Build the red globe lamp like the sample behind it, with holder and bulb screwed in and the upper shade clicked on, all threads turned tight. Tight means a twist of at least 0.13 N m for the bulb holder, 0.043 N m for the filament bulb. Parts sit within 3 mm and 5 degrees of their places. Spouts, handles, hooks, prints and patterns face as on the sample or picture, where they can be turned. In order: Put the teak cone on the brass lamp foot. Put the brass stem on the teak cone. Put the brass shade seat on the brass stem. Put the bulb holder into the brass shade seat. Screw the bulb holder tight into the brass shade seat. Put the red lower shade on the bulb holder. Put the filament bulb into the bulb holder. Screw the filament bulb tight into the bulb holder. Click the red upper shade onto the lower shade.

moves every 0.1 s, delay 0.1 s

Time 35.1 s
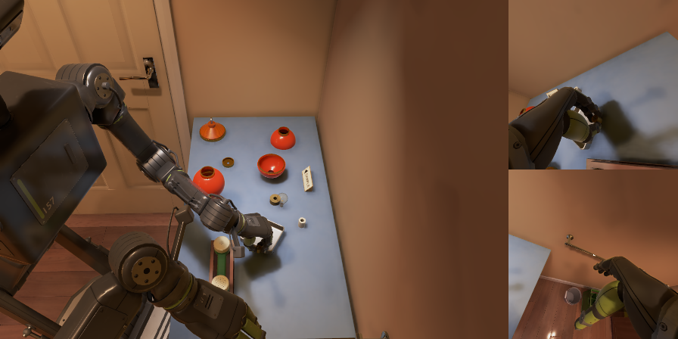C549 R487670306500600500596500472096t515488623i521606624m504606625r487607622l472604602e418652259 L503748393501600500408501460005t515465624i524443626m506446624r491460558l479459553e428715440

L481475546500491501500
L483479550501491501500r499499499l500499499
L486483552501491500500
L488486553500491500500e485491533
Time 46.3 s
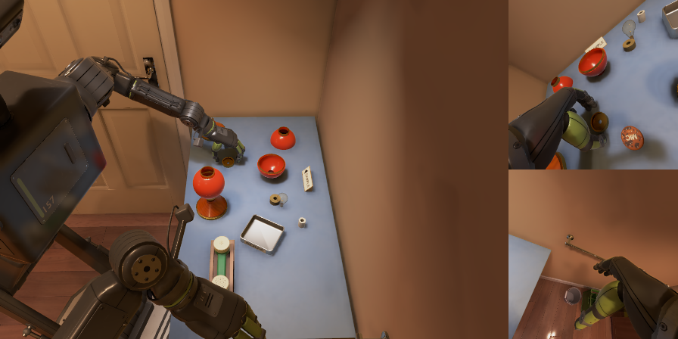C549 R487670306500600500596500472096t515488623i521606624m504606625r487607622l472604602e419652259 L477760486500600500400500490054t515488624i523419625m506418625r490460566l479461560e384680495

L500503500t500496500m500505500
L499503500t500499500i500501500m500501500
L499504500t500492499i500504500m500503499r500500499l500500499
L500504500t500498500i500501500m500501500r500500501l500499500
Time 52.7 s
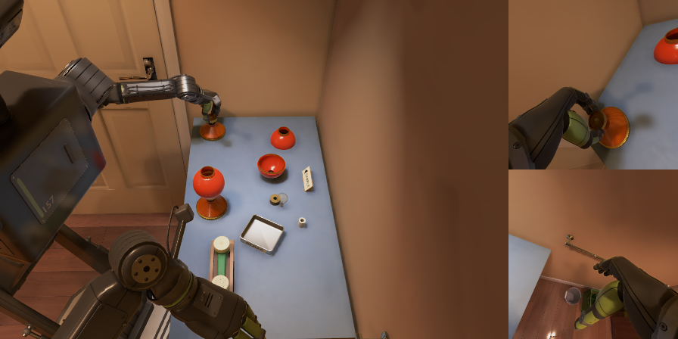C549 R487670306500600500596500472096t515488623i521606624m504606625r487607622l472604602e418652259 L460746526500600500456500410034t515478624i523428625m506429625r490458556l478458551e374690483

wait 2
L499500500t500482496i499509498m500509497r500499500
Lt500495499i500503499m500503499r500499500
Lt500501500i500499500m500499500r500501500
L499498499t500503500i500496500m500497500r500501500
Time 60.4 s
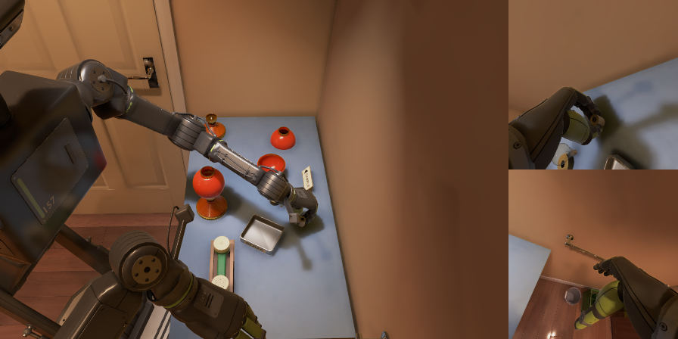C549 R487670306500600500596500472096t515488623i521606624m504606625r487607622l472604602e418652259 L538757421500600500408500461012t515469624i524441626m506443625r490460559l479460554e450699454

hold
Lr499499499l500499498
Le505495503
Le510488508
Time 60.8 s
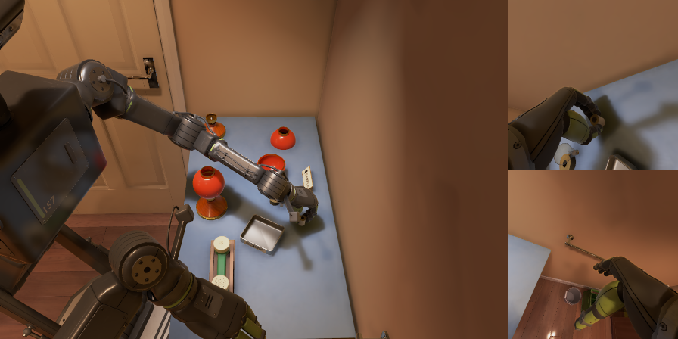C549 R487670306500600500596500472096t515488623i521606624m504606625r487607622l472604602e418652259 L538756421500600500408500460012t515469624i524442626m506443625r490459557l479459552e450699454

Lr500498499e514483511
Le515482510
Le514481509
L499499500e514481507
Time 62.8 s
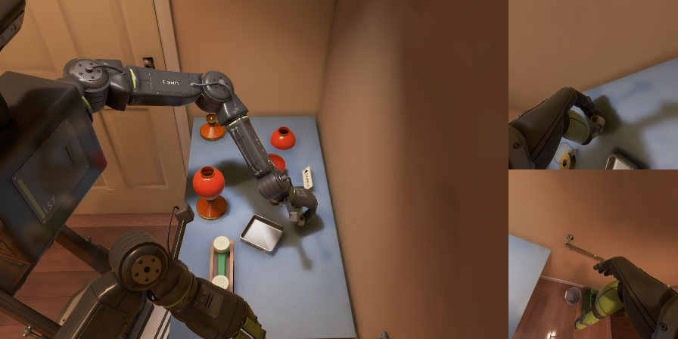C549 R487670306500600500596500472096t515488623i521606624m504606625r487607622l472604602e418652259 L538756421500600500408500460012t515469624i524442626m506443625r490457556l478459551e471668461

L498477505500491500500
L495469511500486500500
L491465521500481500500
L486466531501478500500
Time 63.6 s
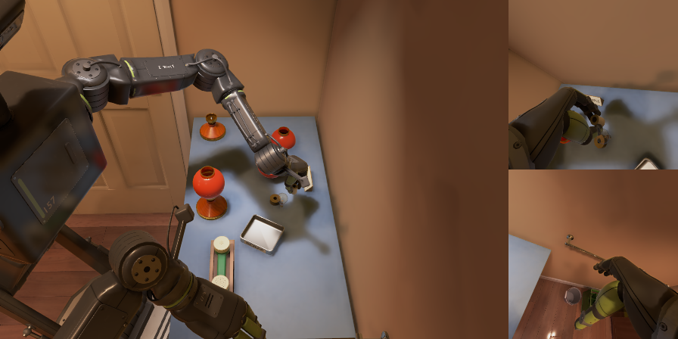C549 R487670306500600500596500472096t515488623i521606624m504606625r487607622l472604602e418652259 L530735439501600500436500423012t515469624i524442626m506443625r490457556l478459551e466659474

L469488542501476501500
L467489542500476501500
L466491541500475500500
L465493540501476500500
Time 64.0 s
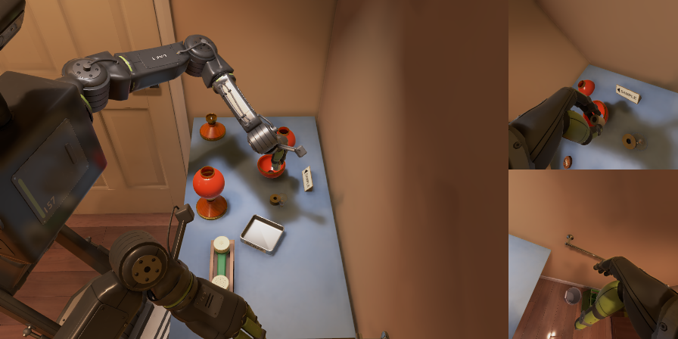C549 R487670306500600500596500472096t515488623i521606624m504606625r487607622l472604602e418652259 L517730457501600500468500405012t515469624i524442626m506443625r490457556l478459551e458655485

L465494539501476501500
L464496540500476501500
L464497539500476500500
L463498539501476500500
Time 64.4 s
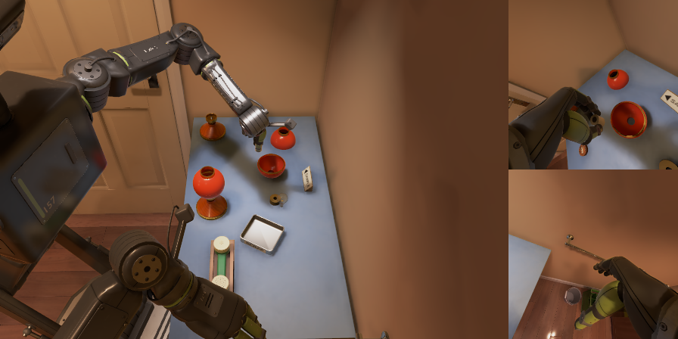C549 R487670306500600500596500472096t515488623i521606624m504606625r487607622l472604602e418652259 L502728475500600500504500400012t515469624i524442626m506443625r490457556l478459551e448652494

L464499539501476500500
L464500540500475500500
L465502540500476500500
L465503539500476501500
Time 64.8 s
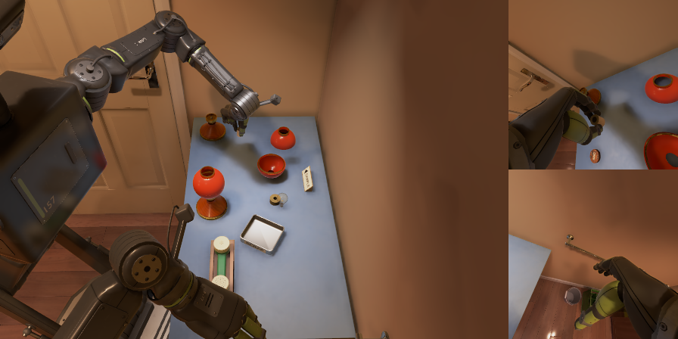C549 R487670306500600500596500472096t515488623i521606624m504606625r487607622l472604602e418652259 L486729492501600500540500408012t515469624i524442626m506443625r490457556l478459551e436647501

L465505540500476501500
L466506540501476500500
L467507540501476500500
L468508539500477500500
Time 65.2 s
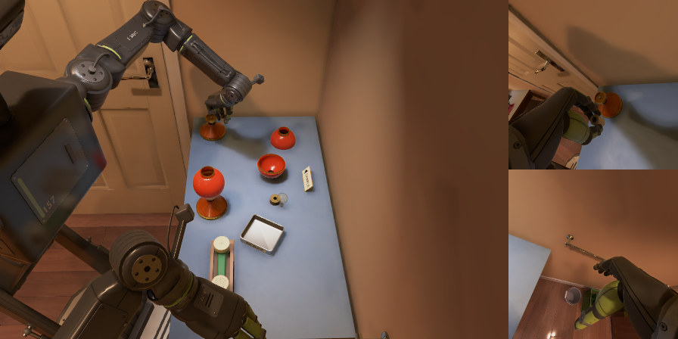C549 R487670306500600500596500472096t515488623i521606624m504606625r487607622l472604602e418652259 L471732509500600500570500429012t515469624i524442625m506443625r490457556l478459551e428642504

L473509533500481500500
L479509525500485500500
L487508515501490500500
L494507506501495500500
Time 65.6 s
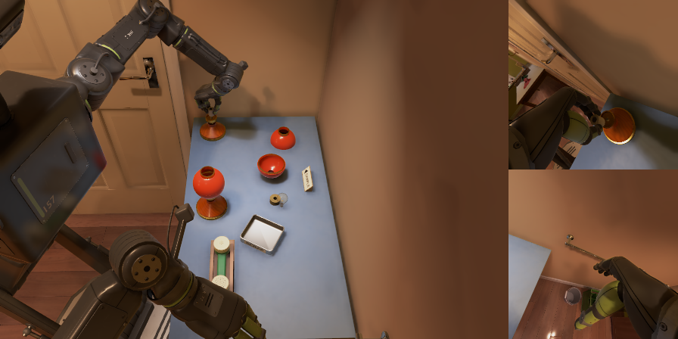C549 R487670306500600500596500472096t515488623i521606624m504606625r487607622l472604602e418652259 L460736524500600500588500452012t515469624i524442626m506443625r490457556l478459551e425640505

hold
hold
hold
L499499499
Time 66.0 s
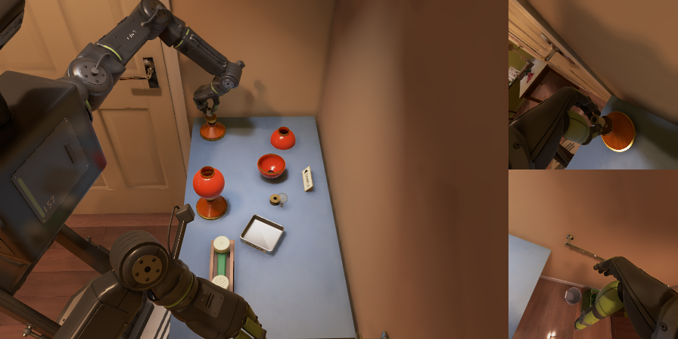C549 R487670306500600500596500472096t515488623i521606624m504606625r487607622l472604602e418652259 L459738525500600501590500456012t515469624i524442626m506443625r490457556l478459551e426641505

hold
L499499498
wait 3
L499499499
L500499499i497512495
L502500500
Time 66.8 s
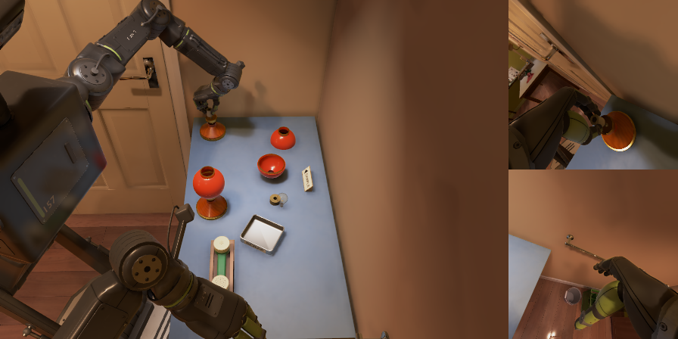C549 R487670306500600500596500472096t515488623i521606624m504606625r487607622l472604602e418652259 L459739525500600501590500456012t515469624i524442626m506443625r490457556l478459551e426641505

L503500500
hold
L500500499
L499502499
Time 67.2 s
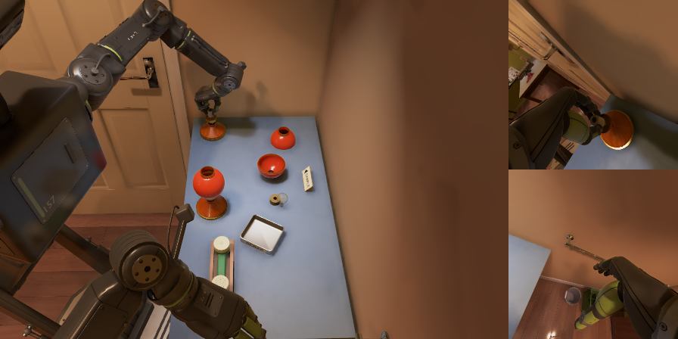C549 R487670306500600500596500472096t515488623i521606624m504606625r487607622l472604602e418652259 L460739525500600500590500456012t515470624i524442625m506443625r490457556l478459551e427642505

L498503500
L499502500
L499502499
L499502499
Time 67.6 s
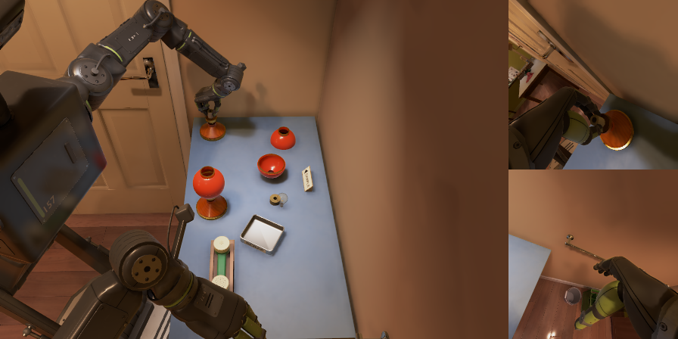C549 R487670306500600500596500472096t515488623i521606624m504606625r487607622l472604602e418652259 L460741525500600501590500456012t515470624i524442625m506443625r490457556l478459551e427642504

L499502499
L499502499
L499504500
L499499500
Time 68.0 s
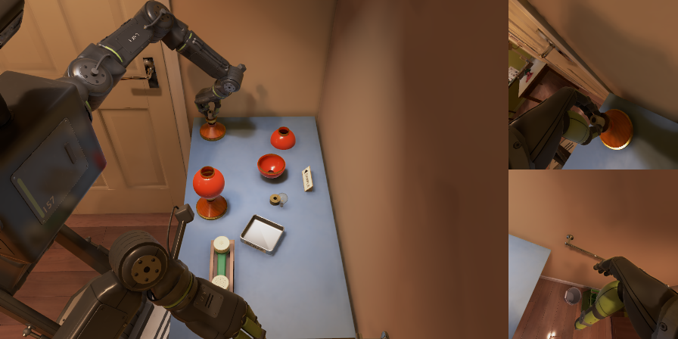C549 R487670306500600500596500472096t515488623i521606624m504606625r487607622l472604602e418652259 L460742525500600501590500456012t515470624i523442625m506443625r490457556l478459551e428643504

L500498500
hold
hold
L499499499
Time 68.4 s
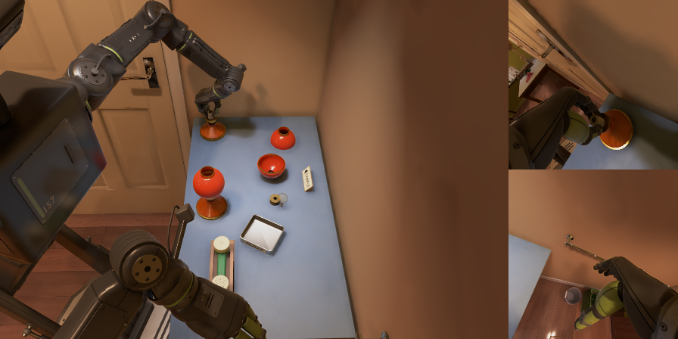C549 R488670306500600500596500472096t515488623i521606624m504606625r487607622l472604602e419652259 L460741525500600500590500456012t515470624i523442625m506443625r490457556l478459551e428643504

hold
Lt503480493i498510496
L499497500
hold
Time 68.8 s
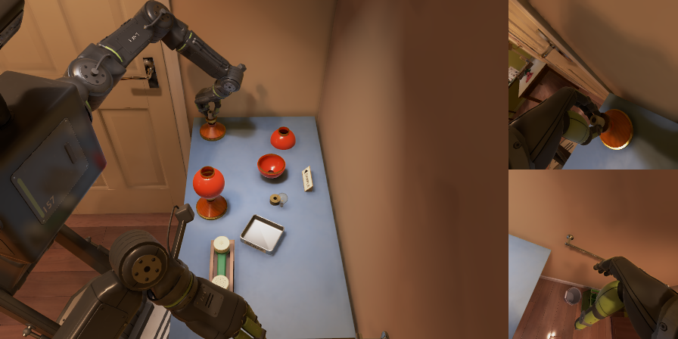C549 R487670306500600500596500472096t515488623i521606624m504606625r487607622l472604602e418652259 L460741525500600501590500456012t515470624i523442625m506443625r490457556l478459551e428643504

L499498500
L499500500
hold
L499500499
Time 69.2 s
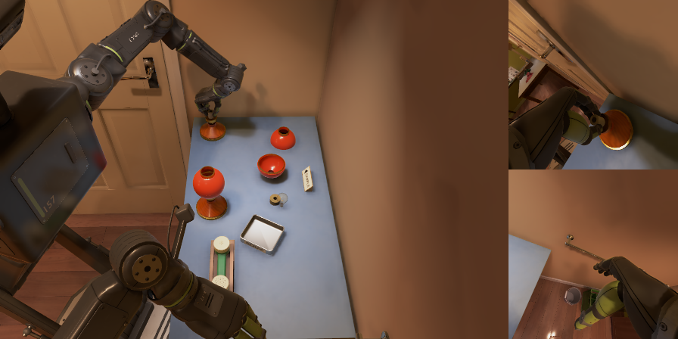C549 R487670306500600500596500472096t515488623i521606624m504606625r487607622l472604602e418652259 L460741525500600501590500456012t516470624i524441625m506443625r490457556l478459551e428643504

L499500499
L499501500
L498502500
L498502500
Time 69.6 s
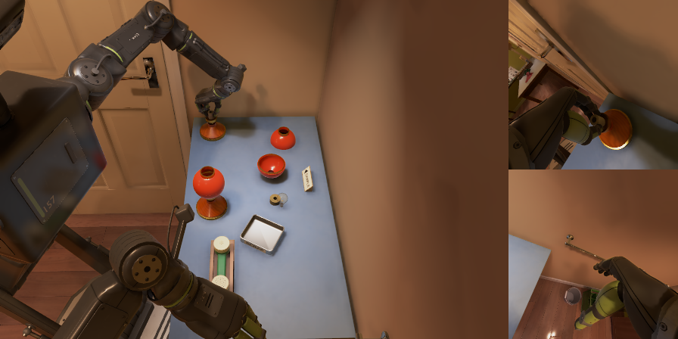C549 R487670306500600500596500472096t515488623i521606624m504606625r487607622l472604602e418652259 L460742525500600500590500456012t516469624i524441625m506443625r490457556l478459551e428643504

L498502499
L499498499
hold
Lt500480494i498511496m499508497
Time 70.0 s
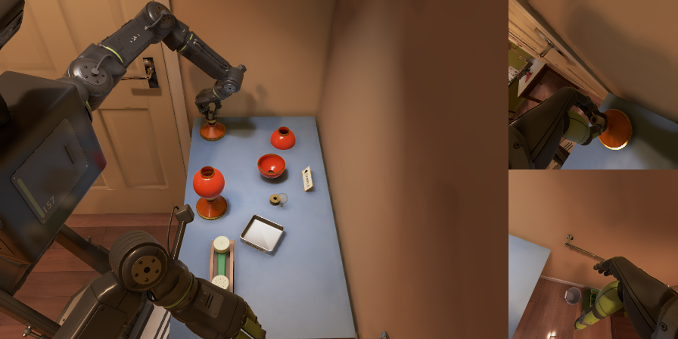C549 R487670306500600500596500472096t515488623i521606624m504606625r487607622l472604602e418652259 L460742525500600501590500456012t516470624i524441625m506443625r490457556l478459551e428643504

hold
hold
hold
L498499500500505500500
L497500500499515500500t500479493i498512496m500508496
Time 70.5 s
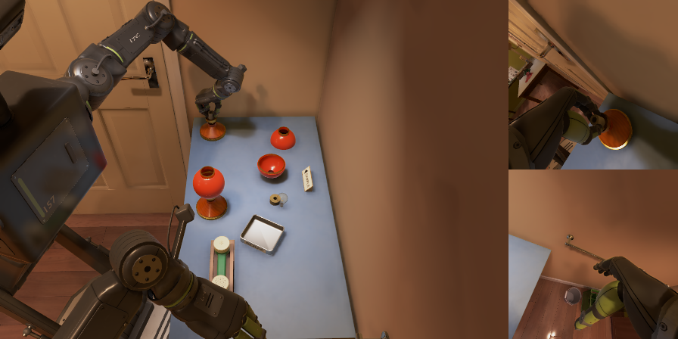C549 R487670306500600500596500472096t515488623i521606624m504606625r487607622l472604602e418652259 L460742525500600501590500456012t516470624i524441625m505444625r490457556l478459551e428643504

L497500500499526500500
L497500500500535500500
L497500500500541500500
L497500500499543500500
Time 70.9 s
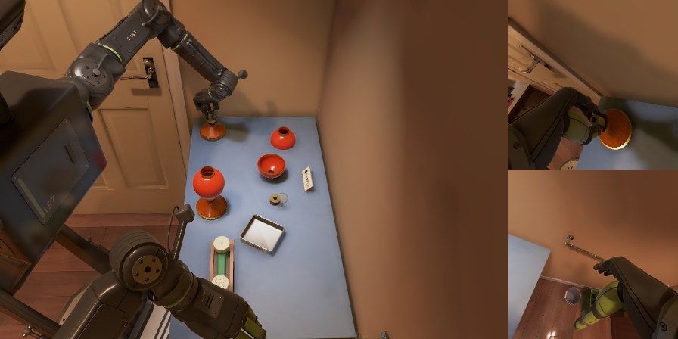C549 R487670306500600500596500472096t515488623i521606624m504606625r487607622l472604602e418652259 L460742526500600500569500428012t515470624i524442625m505444625r490457556l478459551e425640505

L497500499499541501500
L497501499500536501500
L497501499500525500500
L497501499499512500500
